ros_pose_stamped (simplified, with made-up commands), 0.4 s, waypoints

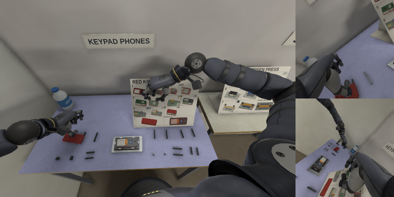R 424 -150 223, -2 26 -96, 29 93 25, 10, tips 17 30 107, 18 65 107, 7 44 74, -10 40 66, -21 39 60. L 488 204 95, 4 -13 -99, -92 39 -9, 31, tips 16 -15 107, 16 -79 108, 7 -43 74, -10 -40 66, -22 -39 59. Base. Head -19 49. Camera 124 -25 607, 62 -21 -75, -32 -95 0
right_pose: {position: {x: 0.4243, y: -0.1501, z: 0.2229}, orientation: {x: -0.144, y: -0.981, z: -0.130, w: 0.030}}
right_gripper: {position: 0.0095}
right_thumb: {thumb_x: 0.0172, thumb_y: 0.0296, thumb_z: 0.1065}
right_index: {index_x: 0.0176, index_y: 0.0648, index_z: 0.1075}
right_middle: {middle_x: 0.0065, middle_y: 0.0435, middle_z: 0.0741}
right_ring: {ring_x: -0.0096, ring_y: 0.0405, ring_z: 0.0657}
right_little: {little_x: -0.0211, little_y: 0.0387, little_z: 0.0597}
left_pose: {position: {x: 0.4880, y: 0.2037, z: 0.0947}, orientation: {x: 0.550, y: -0.832, z: 0.064, w: 0.018}}
left_gripper: {position: 0.0307}
left_thumb: {thumb_x: 0.0159, thumb_y: -0.0154, thumb_z: 0.1075}
left_index: {index_x: 0.0158, index_y: -0.0788, index_z: 0.1079}
left_middle: {middle_x: 0.0066, middle_y: -0.0435, middle_z: 0.0743}
left_ring: {ring_x: -0.0096, ring_y: -0.0398, ring_z: 0.0664}
left_little: {little_x: -0.0216, little_y: -0.0385, little_z: 0.0594}
base: {forward: 0.0000, left: 0.0000, turn_left: 0.000}
head: {pan: -0.330, tilt: 0.851}

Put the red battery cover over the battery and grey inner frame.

right_pose: {position: {x: 0.4246, y: -0.1505, z: 0.2228}, orientation: {x: -0.144, y: -0.981, z: -0.130, w: 0.030}}
right_thumb: {thumb_x: 0.0171, thumb_y: 0.0296, thumb_z: 0.1065}
right_index: {index_x: 0.0176, index_y: 0.0647, index_z: 0.1074}
right_middle: {middle_x: 0.0065, middle_y: 0.0436, middle_z: 0.0742}
right_ring: {ring_x: -0.0097, ring_y: 0.0408, ring_z: 0.0649}
right_little: {little_x: -0.0208, little_y: 0.0387, little_z: 0.0597}
left_pose: {position: {x: 0.4852, y: 0.2696, z: 0.0314}, orientation: {x: 0.516, y: -0.852, z: 0.083, w: 0.019}}
left_gripper: {position: 0.0308}
left_thumb: {thumb_x: 0.0156, thumb_y: -0.0154, thumb_z: 0.1076}
left_index: {index_x: 0.0157, index_y: -0.0789, index_z: 0.1079}
left_middle: {middle_x: 0.0066, middle_y: -0.0438, middle_z: 0.0739}
left_little: {little_x: -0.0214, little_y: -0.0386, little_z: 0.0594}
head: {pan: -0.328, tilt: 0.850}
